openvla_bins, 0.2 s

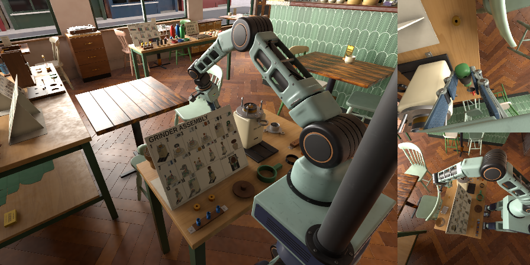R 96 -101 1153, 36 61 71, -61 -42 67, 32. Base. Camera 734, -3 -82 -57

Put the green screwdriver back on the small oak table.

118 159 147 140 136 116 42 128 128 128
